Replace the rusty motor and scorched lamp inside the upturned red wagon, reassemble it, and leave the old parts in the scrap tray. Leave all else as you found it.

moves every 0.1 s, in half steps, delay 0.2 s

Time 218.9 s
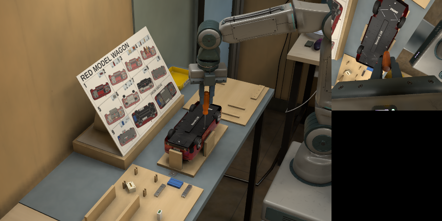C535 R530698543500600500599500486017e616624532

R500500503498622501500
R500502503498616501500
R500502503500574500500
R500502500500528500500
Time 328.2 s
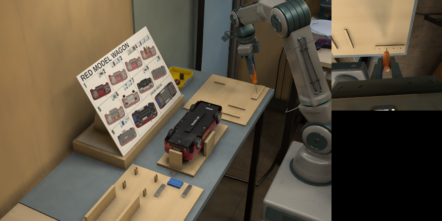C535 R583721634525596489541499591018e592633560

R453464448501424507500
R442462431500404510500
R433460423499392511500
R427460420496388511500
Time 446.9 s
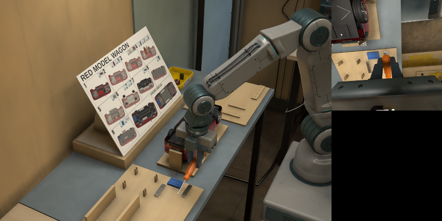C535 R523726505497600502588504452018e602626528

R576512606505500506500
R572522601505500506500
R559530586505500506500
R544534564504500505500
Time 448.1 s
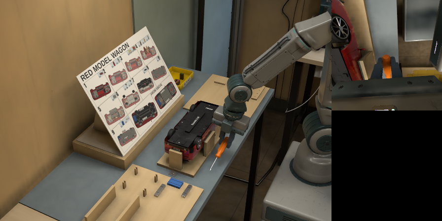C535 R546740540489599507587513452018e619624532

R497522503
R497522503
R498522501
R498522501
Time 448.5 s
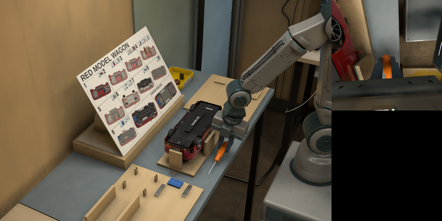C535 R546745540488599507587514452018e615624532

R498514501
R498506501500500500510
R500502500500500500508
hold
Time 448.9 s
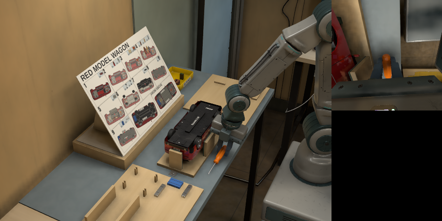C535 R546748540488599507587514452021e612625533

hold
hold
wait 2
R500482500
R502462499
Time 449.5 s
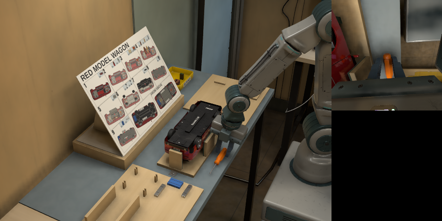C535 R546748540488599507587514452026e612625533

R501434494500492500500
R493412488500480497497
R480398478500462497500
R465400469499444496500
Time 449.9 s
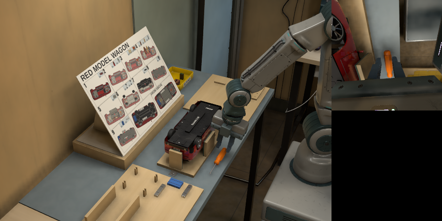C535 R546738540488599506589514456025e622624532

R452426459499422496500
R444458453499408496500
R441482450501402494500
R443492448502400496500
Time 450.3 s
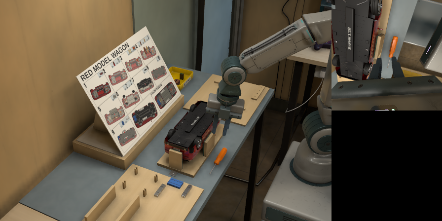C535 R539721534488599501599512491023e625624531

R443498448502400496500
R443500451503402497500
R441502453503402497500
R443502451503400497500
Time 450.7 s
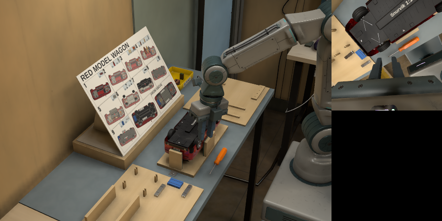C535 R525719522494600495574508566023e608625531

R443508451504400499500
R442516454504400499500
R442526454506402501500
R441536455504402502500
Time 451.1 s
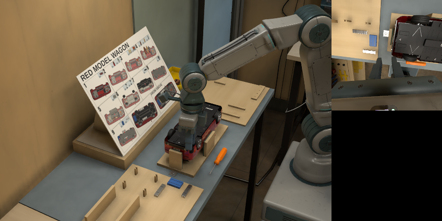C535 R513720511500600495511505599023e592629529

R441548453504402502500
R442558454504402502500
R448564458503412503500
R457562466503426503500
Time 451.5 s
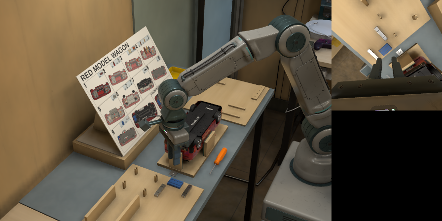C535 R501728502502600499443502582023e575637527

R471552480503454503500
R487540490500478503500
R497522497
hold
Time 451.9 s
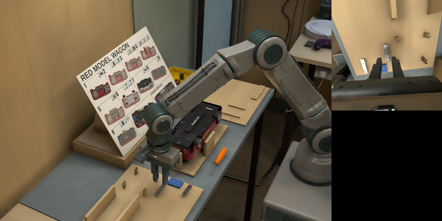C535 R493740495501600501412501548023e565644526

hold
hold
hold
R502508499
R502518499500502500500
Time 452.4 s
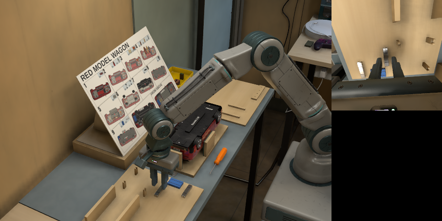C535 R493742495500600500412500547023e565644526

R502522499
R500518500
R500510500
hold
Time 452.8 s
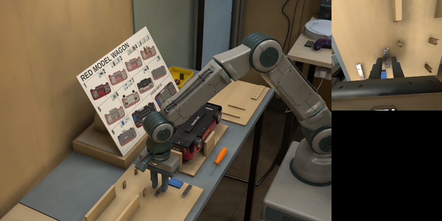C535 R493746495500600500412500548023e564645526

hold
R500500500500500500477
hold
hold
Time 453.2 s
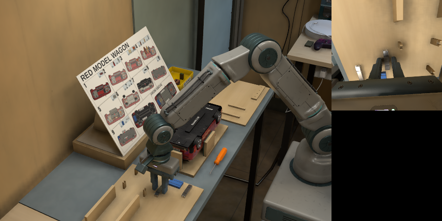C535 R493747495500600500412500548018e563645526

hold
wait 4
R500482500
R501464502
R505442509
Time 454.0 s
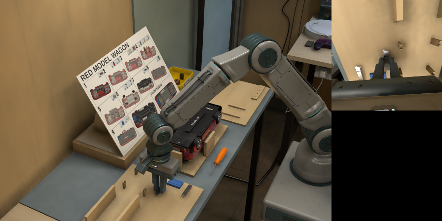C535 R493746495500600500412500548012e564645526

R508428522
R515418547
R524418571
R530426594
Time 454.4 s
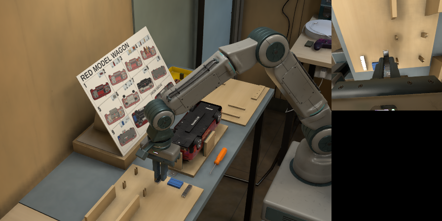C535 R494731500500600500412500548012e571639529

R536440608
R539462618
R541484624
R539496625
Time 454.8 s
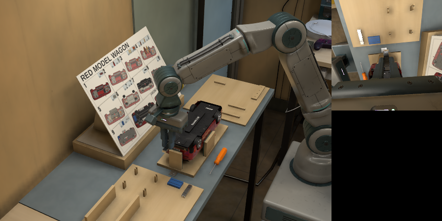C535 R501719522500600500412500548012e584632536

R537498619
R533500602
R526502580
R516510551503500500500
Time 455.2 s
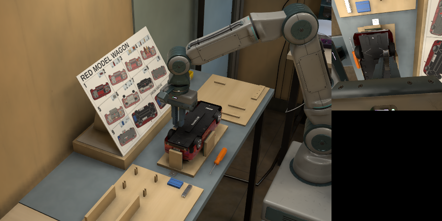C535 R509718546500600499412500548012e592629541

R509516527
R503514510
hold
R500500500
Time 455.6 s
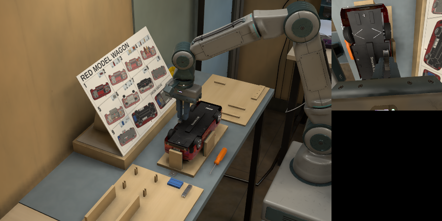C535 R512720553500600501412500548012e593629542

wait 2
R497506500
R496514501498500501500
R497518500
R500514500
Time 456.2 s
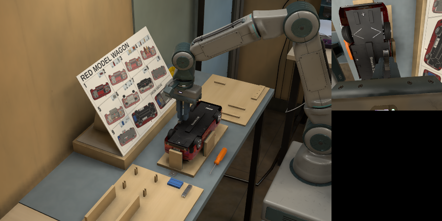C535 R511721553500600501412500548012e592630542

R502512499
R502512499
R503516497499500498500
R503520497
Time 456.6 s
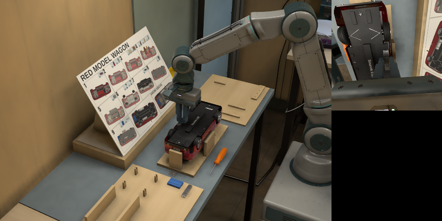C535 R511724553499600500412499548012e592630543

hold
hold
R503514497
R502508499
R502504499
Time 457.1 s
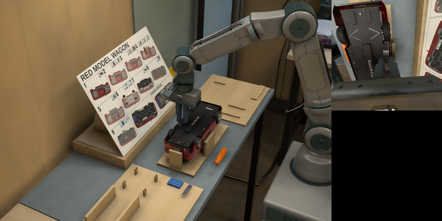C535 R511724554499600500412499548012e592630543

R500500500
hold
R500500500500500500512
hold
hold
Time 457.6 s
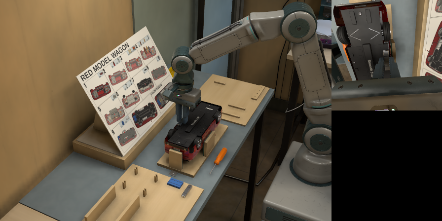C535 R511724554500600500412500548012e592630543

hold
hold
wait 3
R499484498
R501472494
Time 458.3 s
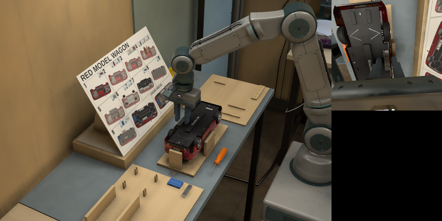C535 R511724554500600500412500548024e592630543

R502474477499498498500
R503484456
R504492425
R505498401
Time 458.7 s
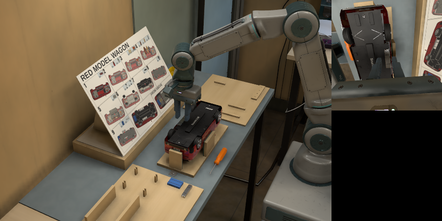C535 R511720550500600500412500547024e593629541

R504500381
R505502373
R507510368
R508526373498500501500
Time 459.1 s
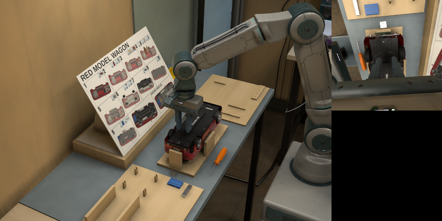C535 R512719529501600500412501547024e594629536

R506552387
R503572405
R502578429
R502570452500498500500e461518477
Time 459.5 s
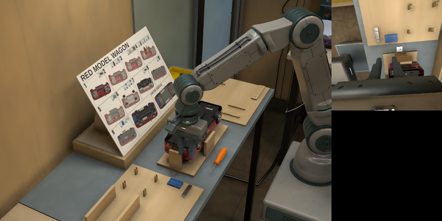C535 R514727503500600500412500547024e587631530

R503552475
R501538489
R499520498
hold
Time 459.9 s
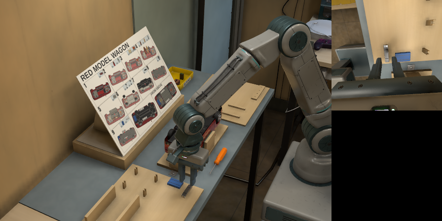C535 R514739494500600500411500546024e581634527

R500500500
hold
R500502500
R497510500
R496520501
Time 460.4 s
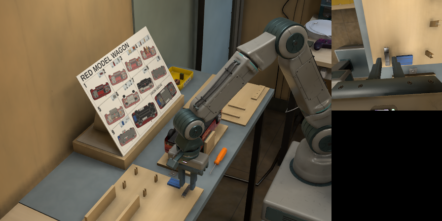C535 R514742494500600500411500546024e580634527

R497522500
R500518500
R500510500
hold
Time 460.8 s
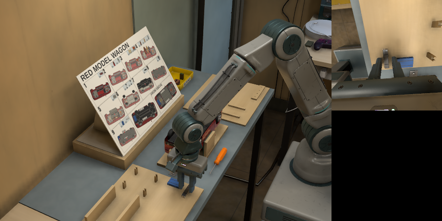C535 R513745494500600500411500546024e577636527

hold
R500500500500500500476
hold
hold
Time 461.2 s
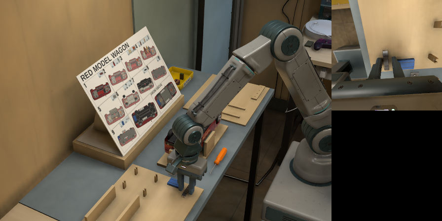C535 R513747494500600500411500546024e577636527

hold
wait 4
R500484500
R501466502
R504442505
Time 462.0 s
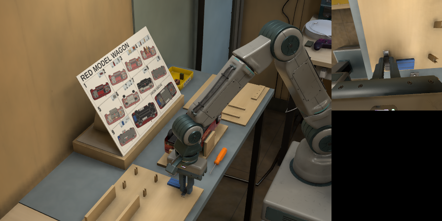C535 R513746494500600500411500546012e577636527

R504424512
R510408531500502500500
R517404550
R524422571
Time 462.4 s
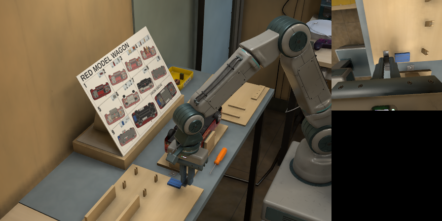C535 R514733496500600500411500546012e586631529

R528448585500500500500
R533476602
R538492613
R538500616
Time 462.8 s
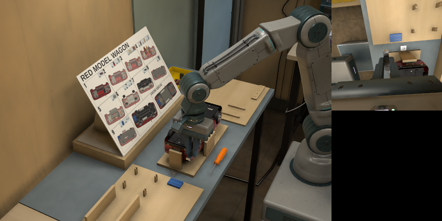C535 R519719512499600500412500547012e600627532

R537500612502502499500
R531500593
R524502574
R515510547
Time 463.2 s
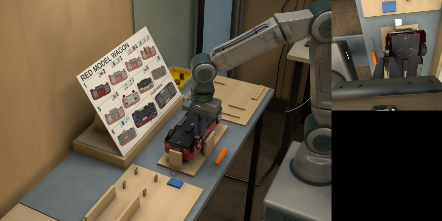C535 R527718535500600499412500548012e609625534

R507518525
hold
hold
R500500500
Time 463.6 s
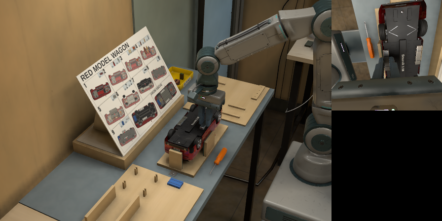C535 R530721544500600500412500548012e609625535

hold
hold
R500506500
R498514501
R496516501
